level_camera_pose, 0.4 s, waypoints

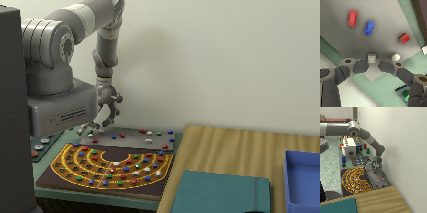R -214 854 1895, -8 99 -7, -71 -10 -69, 18, tips 0 -21 158, 30 124 157, 0 19 161, -30 122 159. Base. Camera 892, 1 37 93, 100 -2 0
R447714724492599493429490431018t500500500i500500500m500500500r500500500 B500500500

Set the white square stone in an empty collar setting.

R446718724492599493429490430018m500498500r500503497
